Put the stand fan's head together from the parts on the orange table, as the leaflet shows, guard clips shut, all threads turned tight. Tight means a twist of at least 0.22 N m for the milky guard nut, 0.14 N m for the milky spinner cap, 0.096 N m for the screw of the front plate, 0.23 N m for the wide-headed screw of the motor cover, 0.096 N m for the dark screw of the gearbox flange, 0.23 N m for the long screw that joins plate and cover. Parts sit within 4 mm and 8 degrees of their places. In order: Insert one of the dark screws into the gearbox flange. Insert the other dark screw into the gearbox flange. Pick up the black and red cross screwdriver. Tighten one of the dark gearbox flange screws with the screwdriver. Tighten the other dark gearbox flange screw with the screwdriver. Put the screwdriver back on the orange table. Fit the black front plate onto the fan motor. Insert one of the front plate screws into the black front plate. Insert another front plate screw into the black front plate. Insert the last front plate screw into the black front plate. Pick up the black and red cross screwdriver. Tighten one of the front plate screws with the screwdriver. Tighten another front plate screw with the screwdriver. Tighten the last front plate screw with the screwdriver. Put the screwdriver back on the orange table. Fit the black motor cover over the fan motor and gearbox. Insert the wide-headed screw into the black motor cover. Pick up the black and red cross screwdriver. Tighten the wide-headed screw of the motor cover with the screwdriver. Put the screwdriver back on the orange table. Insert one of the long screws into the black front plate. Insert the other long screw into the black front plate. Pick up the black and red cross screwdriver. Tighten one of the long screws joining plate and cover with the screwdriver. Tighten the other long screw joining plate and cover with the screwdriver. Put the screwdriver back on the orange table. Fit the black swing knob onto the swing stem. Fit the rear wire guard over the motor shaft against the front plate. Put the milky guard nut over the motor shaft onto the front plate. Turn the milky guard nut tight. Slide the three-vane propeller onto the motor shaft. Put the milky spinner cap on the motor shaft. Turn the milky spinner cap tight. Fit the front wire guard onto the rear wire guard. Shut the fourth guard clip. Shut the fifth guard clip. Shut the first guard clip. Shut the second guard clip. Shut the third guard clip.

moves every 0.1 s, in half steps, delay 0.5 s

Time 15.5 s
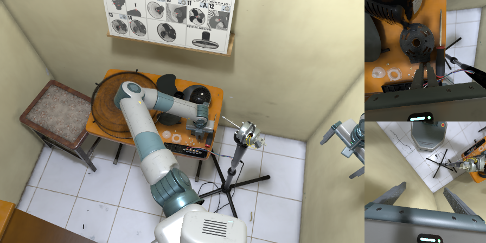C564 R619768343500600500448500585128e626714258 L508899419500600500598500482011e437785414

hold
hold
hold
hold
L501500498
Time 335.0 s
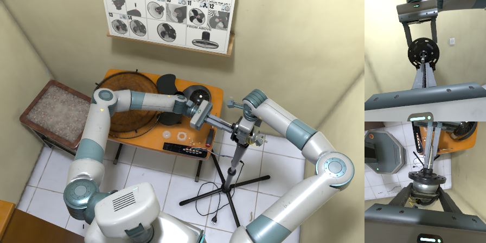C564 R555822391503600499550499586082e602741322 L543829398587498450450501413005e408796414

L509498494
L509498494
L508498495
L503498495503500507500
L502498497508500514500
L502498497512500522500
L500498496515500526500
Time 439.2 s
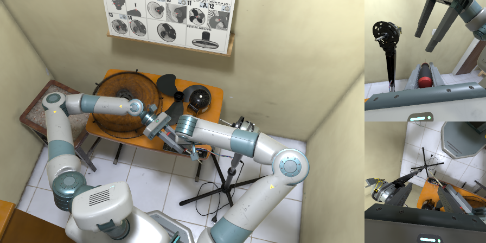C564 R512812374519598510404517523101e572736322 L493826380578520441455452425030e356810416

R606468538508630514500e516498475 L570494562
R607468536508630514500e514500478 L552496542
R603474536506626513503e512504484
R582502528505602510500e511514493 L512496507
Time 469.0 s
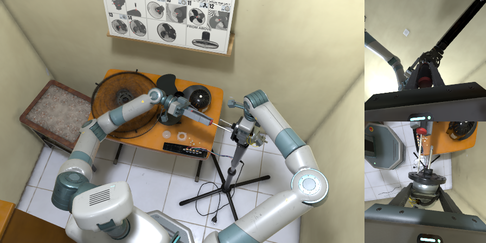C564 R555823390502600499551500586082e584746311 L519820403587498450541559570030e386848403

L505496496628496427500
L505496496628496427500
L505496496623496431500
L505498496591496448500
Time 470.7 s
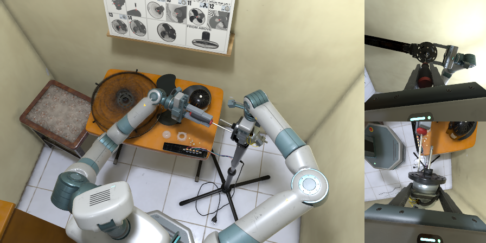C564 R555823390502600499552500586082e584746312 L519820404587498451517408535030e397859393

L497498498374504570500
L498498496373502572500
L498498496373502572500
L498498496373502572500
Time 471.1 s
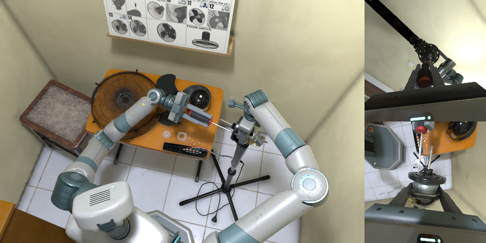C564 R555823390502600499552500586082e584746311 L518820404587498451543453578030e392856397

L498498496373504572500
L497498498374504570500
L498496499373504572500
L498496499373502572500
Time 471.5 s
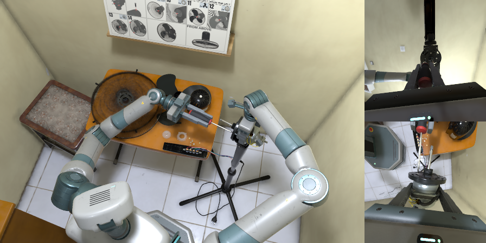C564 R555823390502600499552500586082e584746311 L518820403587498451547530583030e387850401

L498496499373502572500
L498496499373502572500
L498496499373504572500
L498496499373504572500
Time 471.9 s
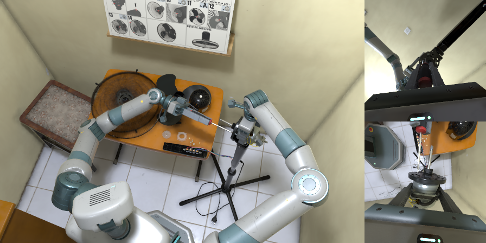C564 R555823390502600499552500586082e584746311 L518820403587498450524589539030e383844406

L498496499373504572500
L498496499373502572500
L498496499373502572500
L500498500376504571500
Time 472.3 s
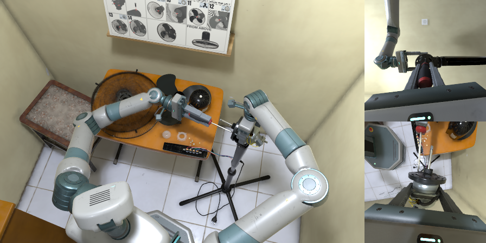C564 R555823390502600499552500586082e584746311 L518820403587498451486595471030e379836411

L499498502374504570500
L500498500374504570500
L500498500373504572500
L500498500379504569500
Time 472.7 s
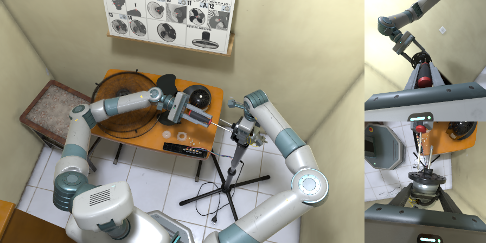C564 R555823390502600499552500586082e584746311 L518820403587498451457543421030e377827416

L500498500412502551500
hold
L498498499
hold
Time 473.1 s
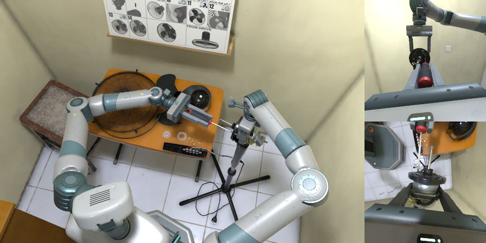C564 R555823390502600499552500586082e584746311 L518820403587497451453467418030e376818419

hold
hold
hold
L499498497500500500500
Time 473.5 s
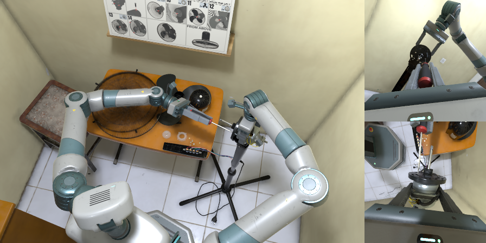C564 R555823390502600499552500586082e584746311 L518820404587498451464430439030e376812421

hold
L502498497
L504496493
L509496494
L508496491519500488500
L507496493556500467500
L504496493592498447500
L504496493614496434500
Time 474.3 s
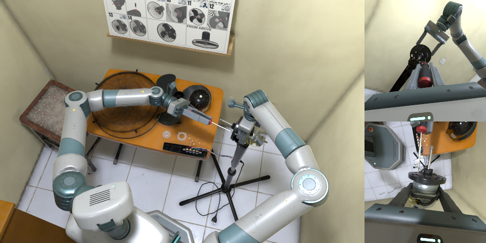C564 R555823390502600499552500586082e584746311 L518820404587498451464429439030e376812421

L503498492624496429500
L503498492627496428500
L504498493628496427500e516572470
L504498493628496427500e519572469
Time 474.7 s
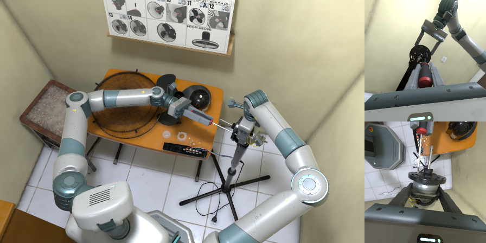C564 R555823390502600499551500586082e584746311 L519820403587498451457449426030e377815421

L504500493628498427500e523572467
L504500493628498427500
L503500495628496427500
L503500495628496427500
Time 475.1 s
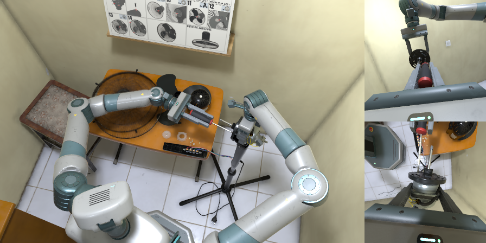C564 R555823390502600499551500586082e584746311 L519820403587498451452524415030e377823417

L505500496628496427500
L505500496628496427500
L505500496628496427500
L505500496628496427500
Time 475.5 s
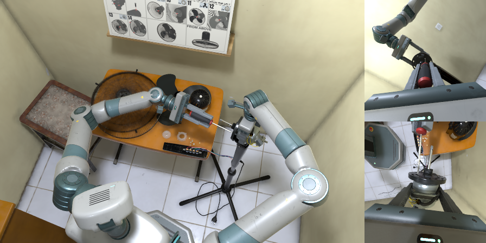C564 R555823390502600499551500586082e584746311 L519820403587499450476586455030e379833413

L505498496628496427500
L507498497628496427500
L507498497628496427500
L507498497628496427500
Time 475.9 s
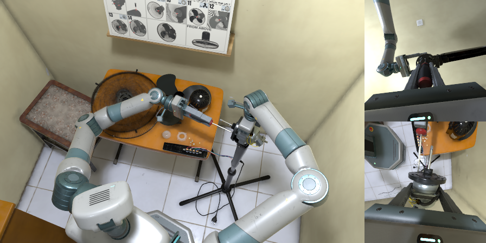C564 R555823390502600499551500586082e584746311 L519820403587498451514597521030e383842408

L505498496628496427500
L505498496628496427500
L505498496628496427500
L505496496628496427500
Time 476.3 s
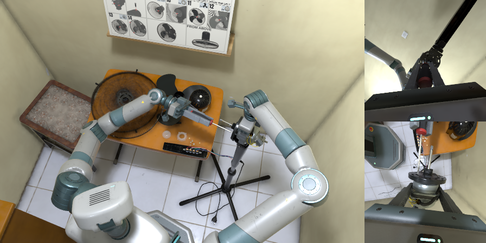C564 R555823390502600499551500586082e584746311 L519820403587499451543550575030e387849403

L505496496630496428500
L505496496630496428500
L505496496609498438500
L505498496571498457500
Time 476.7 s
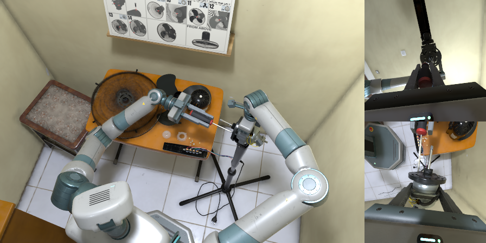C564 R555823390502600499551500586082e584746311 L519820403587498451547473584030e392854398

hold
hold
hold
hold
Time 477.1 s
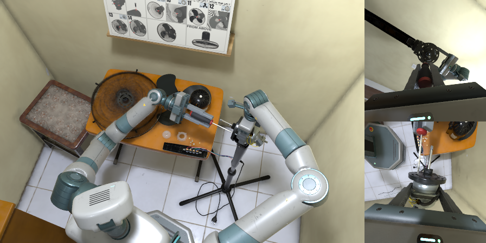C564 R555823390502600499551500586082e584746311 L519820403587499451523413544030e396858394

hold
L498496499
L494498501493500503500
L493498503460500522500
